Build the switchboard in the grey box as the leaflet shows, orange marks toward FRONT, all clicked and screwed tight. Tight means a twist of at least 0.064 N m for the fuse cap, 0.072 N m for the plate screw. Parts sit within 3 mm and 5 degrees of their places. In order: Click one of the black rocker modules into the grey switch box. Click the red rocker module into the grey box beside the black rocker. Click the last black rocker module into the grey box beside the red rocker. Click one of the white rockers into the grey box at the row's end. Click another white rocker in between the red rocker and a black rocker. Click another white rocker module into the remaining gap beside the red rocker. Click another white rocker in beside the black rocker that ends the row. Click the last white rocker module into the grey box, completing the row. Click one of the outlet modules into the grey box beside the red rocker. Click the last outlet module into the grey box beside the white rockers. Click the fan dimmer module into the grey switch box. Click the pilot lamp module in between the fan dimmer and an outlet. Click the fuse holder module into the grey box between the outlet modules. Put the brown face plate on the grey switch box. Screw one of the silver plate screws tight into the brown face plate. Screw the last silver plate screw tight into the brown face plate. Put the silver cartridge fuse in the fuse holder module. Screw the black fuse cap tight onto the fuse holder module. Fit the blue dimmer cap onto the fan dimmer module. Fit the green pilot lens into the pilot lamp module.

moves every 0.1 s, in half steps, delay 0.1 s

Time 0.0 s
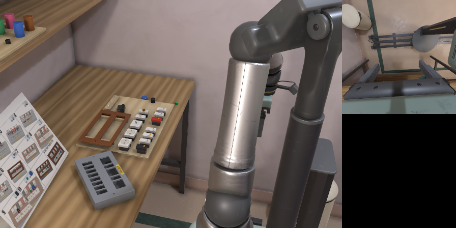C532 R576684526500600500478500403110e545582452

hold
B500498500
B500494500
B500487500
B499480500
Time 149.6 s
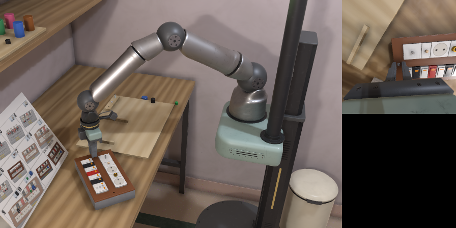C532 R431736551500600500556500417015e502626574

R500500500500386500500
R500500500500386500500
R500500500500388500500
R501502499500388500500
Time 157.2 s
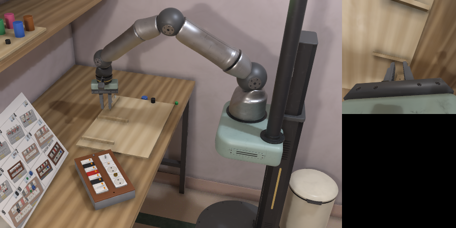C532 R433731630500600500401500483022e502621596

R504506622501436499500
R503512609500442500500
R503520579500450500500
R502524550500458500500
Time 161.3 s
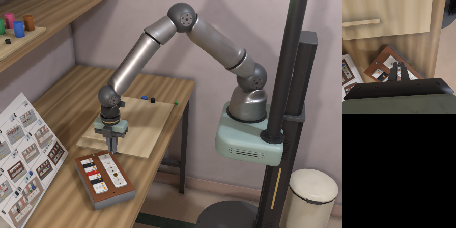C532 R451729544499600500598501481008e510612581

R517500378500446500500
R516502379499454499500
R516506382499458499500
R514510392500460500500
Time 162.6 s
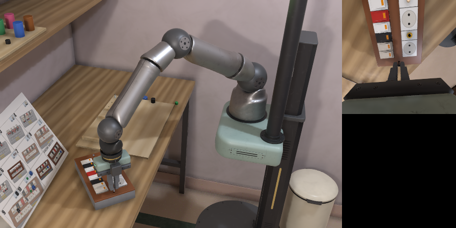C532 R457733501500600500589500546008e506627560

R500508500
R500506497
R500504497
R500506500
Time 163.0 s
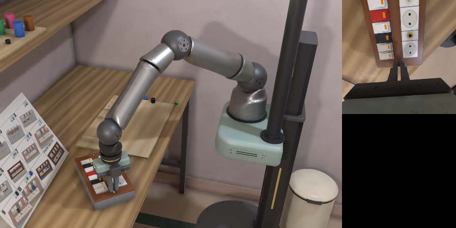C532 R456734501500600500589500546008e506628560

R499508501
R499510501
R500510500
R500508500
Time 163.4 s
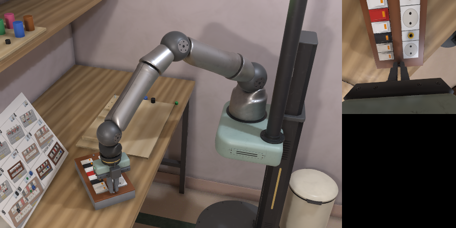C532 R456736501500600500589499546008e505629560

hold
hold
R500504500500530500500
R500506500500562500500
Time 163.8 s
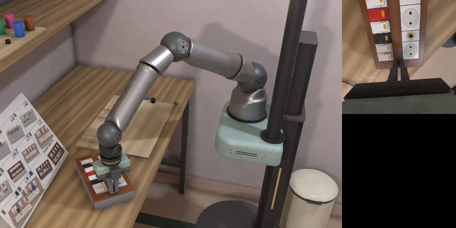C532 R456737501500600500589500546008e505629559

R501506499500588500500
R500508500501606501500
R500508500501614501500
R499506499500618500500
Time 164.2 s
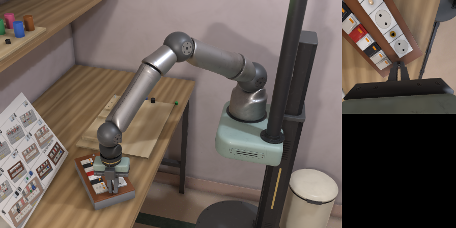C532 R456737501500600500600500496008e509628555

R499506499500618500500
R499508499500618500500
R500506500499616501500
R500506500501616501500
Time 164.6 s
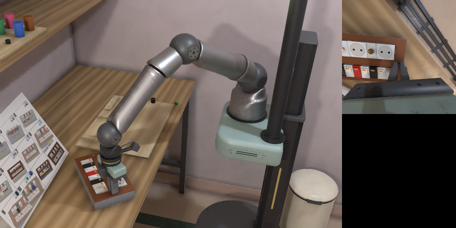C532 R456737501501600500551500414008e513627549

R500506500501618501500
R500508500500616500500
R500506500500616500500
R500506500500618500500
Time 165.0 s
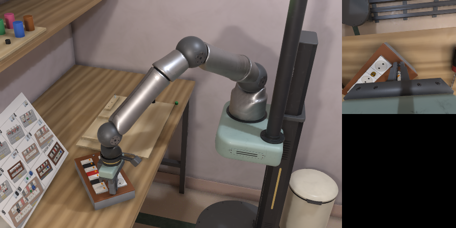C532 R456737501500600500466500406008e518627542

R500506500500616500500
R500508500500616500500
R500508500501618501500
R500508500501618501500
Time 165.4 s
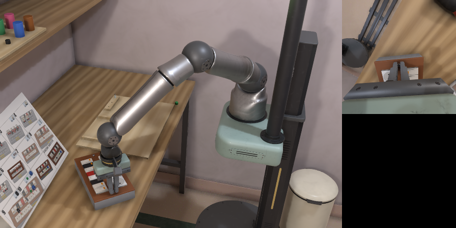C532 R456737501500600500410500456007e523628536

R500508500500618500500
R500506500500616500500
R500508500500616500500
R500506500500612500500e522524468
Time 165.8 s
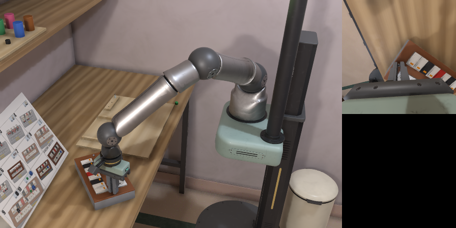C532 R456737501500600500415500552007e528631530

R500506500500588500500
R501508501500558500500e522526471
R500506500500530500500e519524474
hold
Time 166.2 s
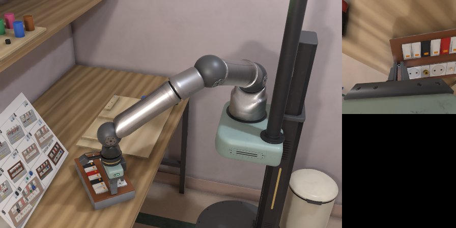C532 R456737501500600499464501593007e532635524

hold
hold
R500506500501500499510
R500506500501500499508
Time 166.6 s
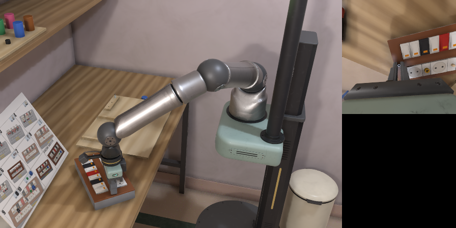C532 R456737501500600500468500595007e534636523

hold
hold
R501498499499486501500
R501494499500458500500
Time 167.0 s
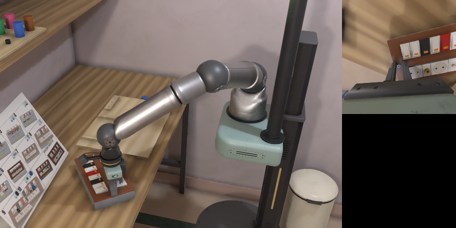C532 R456738501500600500468500595015e533637523

R501492499500428500500
R500496500500404500500
R500498500500390500500
R500500500500388500500
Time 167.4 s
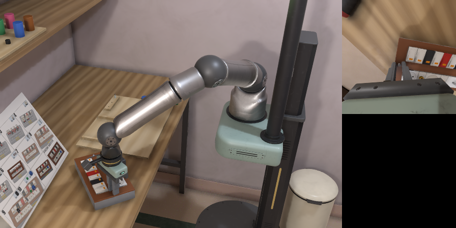C532 R457737501500600500426500567015e531634526

R500500500500388500500
R499500501500386500500
R500500500500386500500
R500500500500388500500
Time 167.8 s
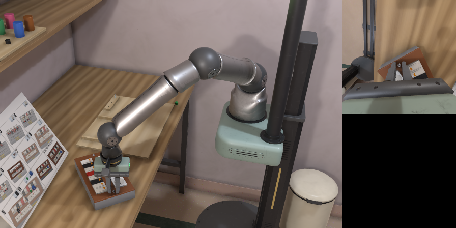C532 R456737501500600500401500487015e527630531

R500500500500388500500
R500500500500388500500
R500498500501388499500e481494523
R500500500501386499500
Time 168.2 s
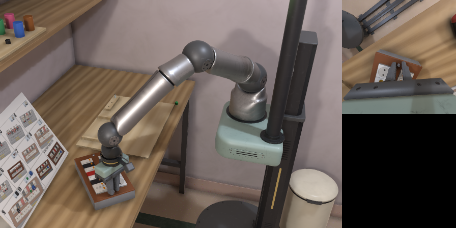C532 R456737501499600500437500422015e522627538

R500502500499386499500
R500500500499388499500
R500500500500388500500
R500500500500388500500
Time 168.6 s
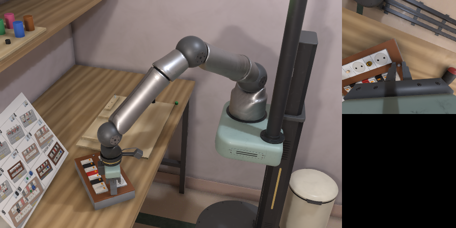C532 R456736501500600500529500404015e517626544

R500500500500386500500
R500500500500388500500
R500500500500388500500
R499500501500388500500e482506522
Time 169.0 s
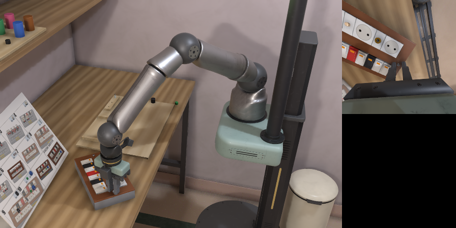C532 R456736501500600500587500451015e512626550

R500500500500386500500
R501500499500386500500
R500500500500388500500
R500500500500388500500
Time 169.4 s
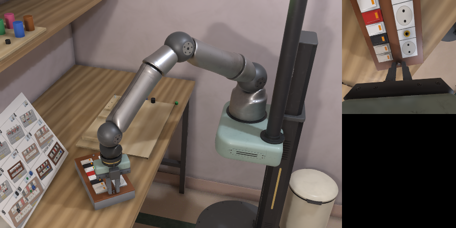C532 R456736501500600500594500535015e508628556

R500500500500386500500
R500502500500386500500
R500502500500388500500
R500500500500388500500
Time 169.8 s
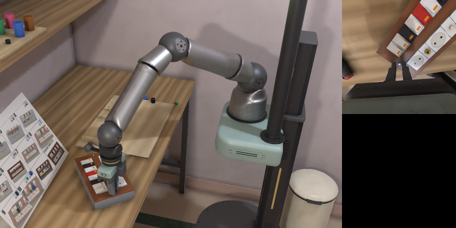C532 R456736501500600500523500597015e503631562

R500500500500388500500
R500502500500386500500
R501502501500402500500
R500502500500430500500
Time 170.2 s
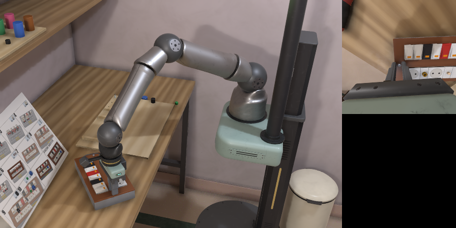C532 R456736501500600500441500581015e499634568

R500500500500460500485
R500502500500484500500
hold
hold
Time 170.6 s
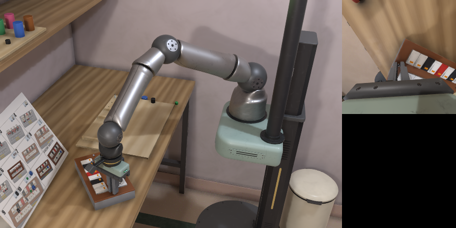C532 R456737501499600500417499555008e498636570

R501502499499516499500
R501502499499544499500
R501502499500572500500
R501502499500596500500
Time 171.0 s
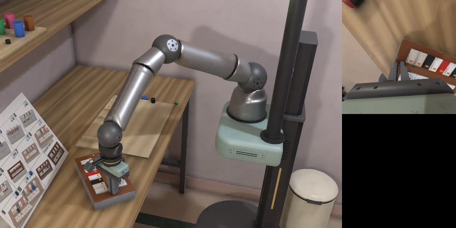C532 R456737501500600500426500567008e498635569

R501502499500610500500
R501502499500614500500
R501502499500614500500
R501502499500614500500
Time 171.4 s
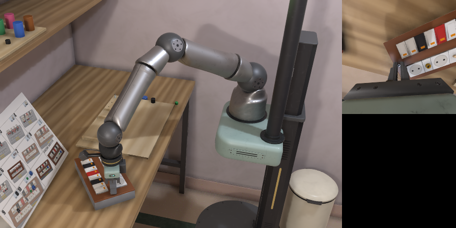C532 R456737501500600500485500599008e502632564

R501502499500614500500
R500502497500612500500
R500502497500614500500
R500502497500614500500
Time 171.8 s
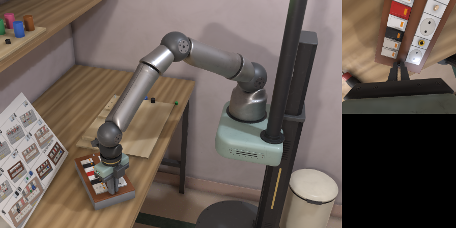C532 R456737501500600500574500568008e506629559

R500502497500614500500
R500502497500614500500
R500502497500612500500
R500502497499612501500
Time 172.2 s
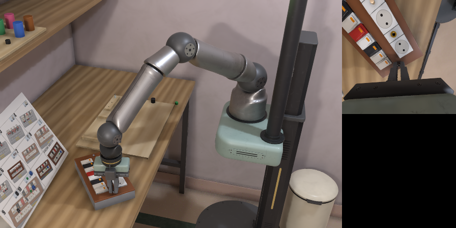C532 R456737501500600500599500487008e511627552

R500502497499614501500
R500502497500614500500
R500502497500614500500
R499502499500614500500
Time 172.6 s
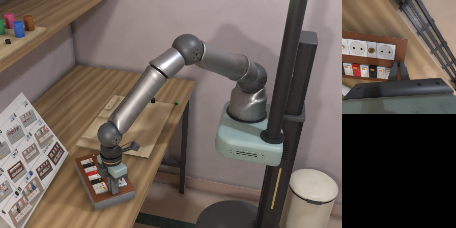C532 R457737501500600500555500416008e515626546

R499502499500614500500
R499502499500612500500e527506464
R499502499501612501500
R499502499501612501500
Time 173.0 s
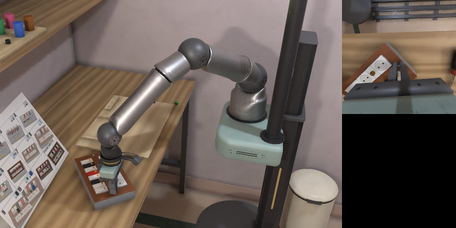C532 R457737501501600500471500404008e520627539

R499502499499614501500
R499502499499614501500
R500502500501612501500
R500502500501612501500
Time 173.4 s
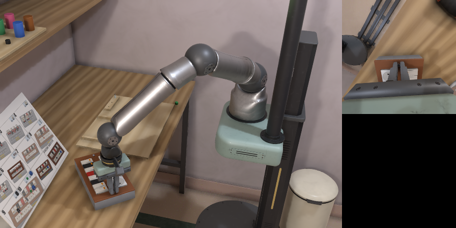C532 R456737501500600500408500460008e525629533

R500502500500614500500
R500502500500614500500
R500502500500612500500
R500502500500612500500
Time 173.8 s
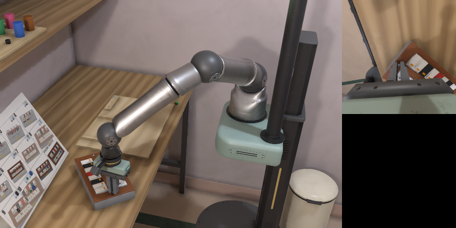C532 R456737501500600500411500545008e530632528

R501502499501598501500
R501502499501570501500e516518479
R501502499500540500500
R501502499500516500500
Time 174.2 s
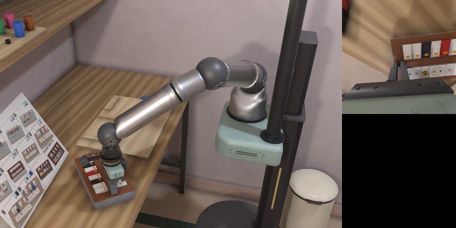C532 R456737501499600500462500592008e533636523

hold
hold
R501502499499500499510
R501502499499500499508
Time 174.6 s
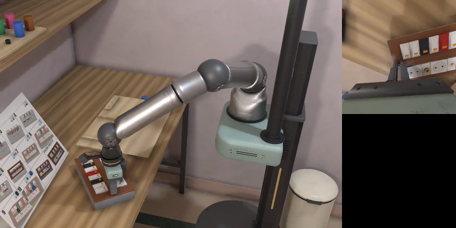C532 R456737501499600500469499595008e534636523

R500500500500498500500
hold
R500498500500494500500
R500498500500472500500
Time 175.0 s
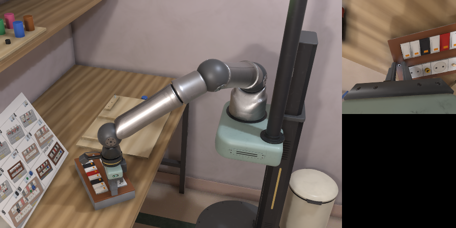C532 R456737501500600500468500595016e534636523

R500496500500442500500
R500498500500414500500
R500498500500396500500
R500498500500390500500e485486519
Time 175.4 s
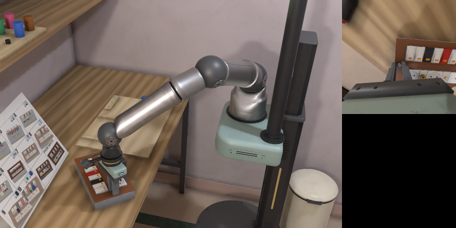C532 R457737501500600500433500574016e532634525

R500500500501388499500
R500500500500386500500
R499500501500388500500
R501500501500388500500
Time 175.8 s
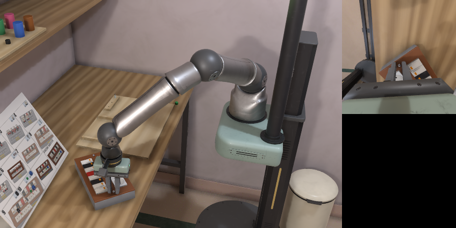C532 R456736501500600500400500497016e528630530

R500500500500388500500
R500500500501388499500
R499500499501386499500
R500500500499386499500
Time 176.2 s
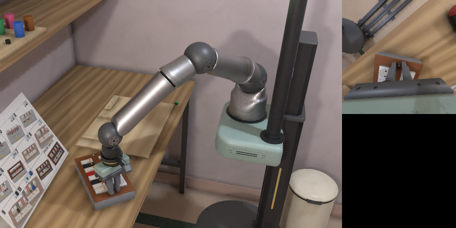C532 R457737501500600501437500422016e523628536

R501500501499388499500
R500500500500388500500
R500500500500386500500
R500500500500386500500
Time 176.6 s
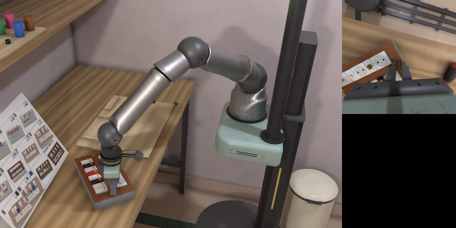C532 R457737501500600500519500402016e518626543

R500500500500388500500e482500522
R500500500500388500500
R500500500500388500500
R499500501500388500500
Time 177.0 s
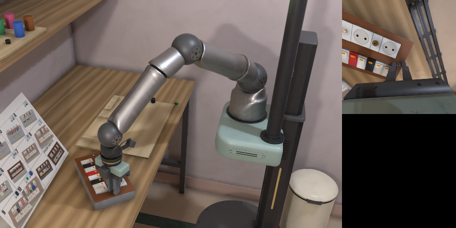C532 R457736501500600500587500451016e514626549

R500500500500388500500
R500500500501386499500
R500500500501386499500
R500502500500388500500
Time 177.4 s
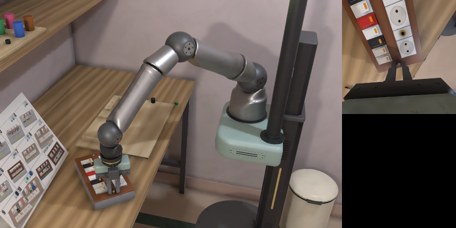C532 R456736501500600500594500535016e509628555

R500500500500388500500
R501500499500386500500
R500500500499386499500
R500500500500388500500
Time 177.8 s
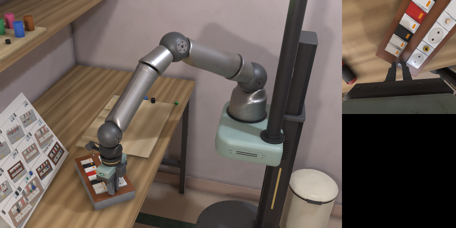C532 R456736501500600501534500594016e504630561

R500502500500388500500
R501504499500388500500
R499502501500392500500
R500502500499416499500
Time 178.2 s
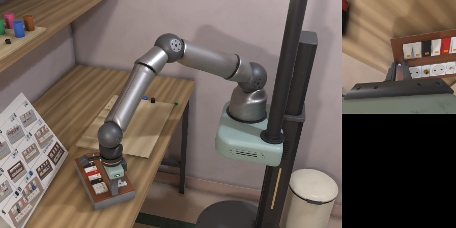C532 R456737501500600500450499587016e500634567

R500502500499446499485
R500502500500472500500
hold
hold
